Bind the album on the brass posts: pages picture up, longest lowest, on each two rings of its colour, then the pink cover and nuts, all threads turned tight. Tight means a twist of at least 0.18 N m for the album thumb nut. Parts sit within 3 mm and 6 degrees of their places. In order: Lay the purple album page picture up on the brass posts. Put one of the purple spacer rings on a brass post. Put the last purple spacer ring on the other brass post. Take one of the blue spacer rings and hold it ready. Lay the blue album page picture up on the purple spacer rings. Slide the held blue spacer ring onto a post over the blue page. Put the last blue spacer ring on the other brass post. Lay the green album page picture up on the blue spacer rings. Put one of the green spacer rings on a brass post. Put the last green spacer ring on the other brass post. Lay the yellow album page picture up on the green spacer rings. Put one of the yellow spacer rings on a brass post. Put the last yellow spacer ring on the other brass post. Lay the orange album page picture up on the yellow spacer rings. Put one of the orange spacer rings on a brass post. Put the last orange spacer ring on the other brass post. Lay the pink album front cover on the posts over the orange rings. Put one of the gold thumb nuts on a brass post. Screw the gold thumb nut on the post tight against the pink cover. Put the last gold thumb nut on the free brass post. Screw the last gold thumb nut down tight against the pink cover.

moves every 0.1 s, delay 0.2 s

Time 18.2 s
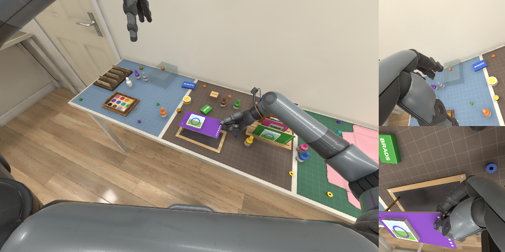C555 R537633345402512484511599505000t517542622i524555624m506554624r486542557e610585266 L465538363501600500494500400096t517513622i529394623m506393625r482393621e393534297 E504556

R500508499501500502500
R500510499
R500508500
R500507500
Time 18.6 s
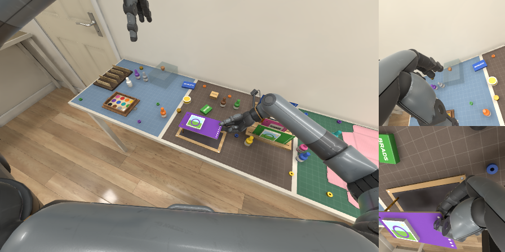C555 R537635345402511485510599505000t517542622i524555624m506554624r486542557e610586265 L465538363501600500494500400096t517513622i529394623m506393625r482393621e394534297 E504556

R500507500
R500507500
R500506500
R500504500
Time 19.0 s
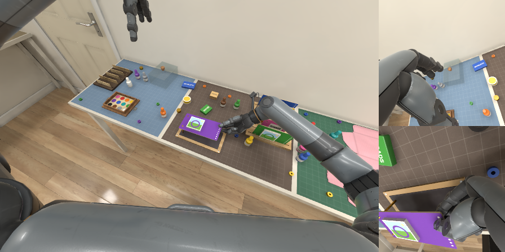C555 R537638345402510485510599505000t517542622i524555624m506554624r486542557e609588265 L465538363501600500494500400096t517513622i529394623m506393625r482393621e394534297 E504556

hold
hold
hold
R500504500499500498500
R499508500498500495500
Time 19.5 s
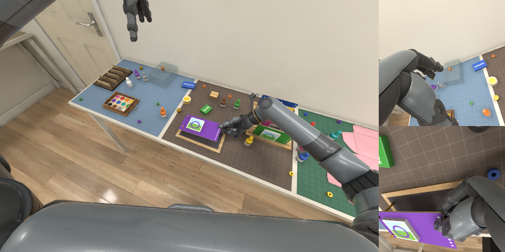C555 R537640345402510485510599505000t517542622i524555624m506554624r486542557e608588265 L465538363501600500494500400096t517513622i529394623m506393625r482393621e394534297 E504556

R498510501497500494500
R498510501497500494500t503522490i499487494m500488493
R499506500498500496500t501508497i500495498m500496498
Rt500499500i500501500m500501500
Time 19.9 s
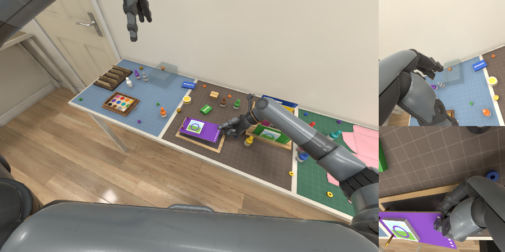C555 R537643345403517484517599502000t517542623i524555624m506554624r486542557e608588267 L465538363501600500494500400096t517513622i529394623m506393625r482393621e394534297 E504556

Rt500499500i500501500m500501500
Rt500499500i500502500m500502500
hold
R500500500500501499500t500498500i500502500m500502500
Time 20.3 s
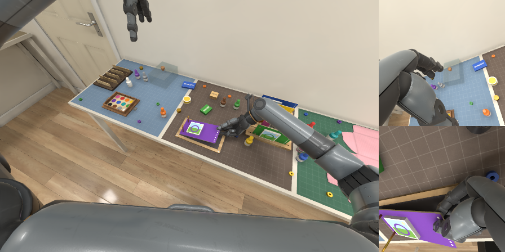C555 R537644345403519484519598501001t517539623i524558625m506556624r486542557e607588268 L465538363501600500494500400096t517513622i529394623m506393625r482393621e394534297 E504556

R499497499500504495500t500491500i501507500m500508500r500499504
R497495498500507491500t500490500i501507500r500499505e510490497
R496494498500509487500m500506500r500499505e510488498
R496494498499511484500r500499505
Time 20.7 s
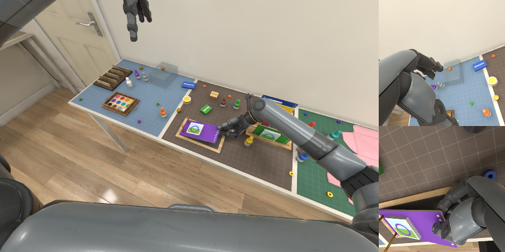C555 R536644345404524488524597500011t517534623i525563625m506561624r487542559e608587267 L465538363501600500494500400096t517513622i529394623m506393625r482393621e393534297 E504556

R496498498499512482500t500498501r500499505
R495502498499513481500
R495505499499514481500
R495509499499514481500
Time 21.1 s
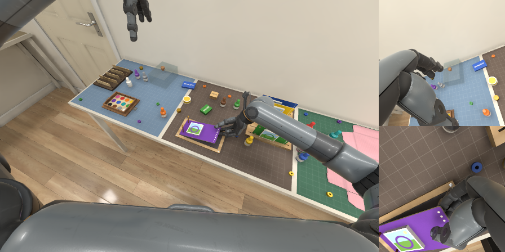C555 R535643345412547503547588494021t517528623i525566625m506565624r487540566e611583267 L465538363501600500494500400096t517513622i529394623m506393625r482393621e394534298 E504556

R495511499499512484500
R497511499499509488500i500499500
R499507500500505493500
hold
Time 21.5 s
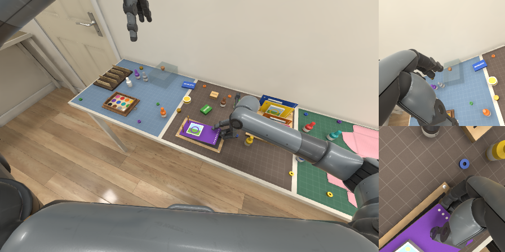C555 R534648345428568517565574483021t517528624i525566625m506566624r487540566e608584271 L465538363501600500494500400096t517513622i529394623m506393625r482393621e394534297 E504556

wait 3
Rm500501501
Lm500501500
Rm500502501 Lm500515500r501508501
Lm500547486r503537497
